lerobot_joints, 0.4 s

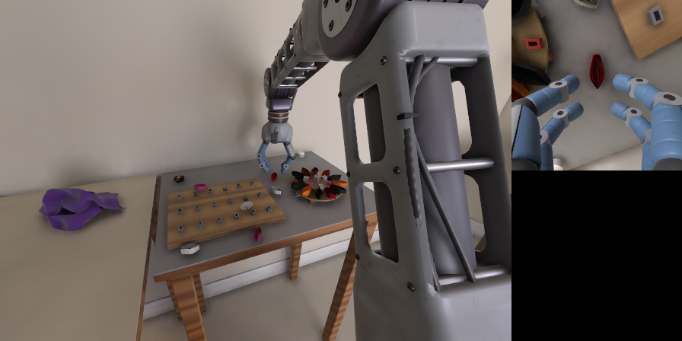R joints 10 24 89 0 67 -71, 876 -98 40, 1 0 -100, 48 88 0, 37, tips 18 -26 147, 18 26 147, -18 25 146, -18 -25 146. Torso joints 125. Base. Head -19 28. Camera 327 160 344, 83 -29 -47, -33 -94 0
{"j1.pos": 9.9, "j2.pos": 23.7, "j3.pos": 88.6, "j4.pos": 0.0, "j5.pos": 67.0, "j6.pos": -71.0, "grip.pos": 29, "thumb_x.pos": 18.5, "thumb_y.pos": -26.2, "thumb_z.pos": 146.8, "index_x.pos": 18.4, "index_y.pos": 26.4, "index_z.pos": 146.7, "middle_x.pos": -18.4, "middle_y.pos": 24.8, "middle_z.pos": 146.3, "ring_x.pos": -18.4, "ring_y.pos": -24.8, "ring_z.pos": 146.3, "t1.pos": 124.9, "forward.pos": 0.0, "left.pos": 0.0, "turn_left.pos": 0.0, "pan.pos": -19.1, "tilt.pos": 28.0}

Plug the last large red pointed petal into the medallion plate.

{"j1.pos": 9.9, "j2.pos": 24.3, "j3.pos": 90.3, "j4.pos": 0.0, "j5.pos": 64.6, "j6.pos": -70.6, "grip.pos": 23, "thumb_x.pos": 18.5, "thumb_y.pos": -21.6, "thumb_z.pos": 146.3, "index_x.pos": 18.4, "index_y.pos": 21.8, "index_z.pos": 146.2, "middle_x.pos": -18.4, "middle_y.pos": 21.7, "middle_z.pos": 145.7, "ring_x.pos": -18.4, "ring_y.pos": -21.7, "ring_z.pos": 145.8, "t1.pos": 124.9, "forward.pos": 0.0, "left.pos": 0.0, "turn_left.pos": 0.0, "pan.pos": -19.1, "tilt.pos": 28.0}
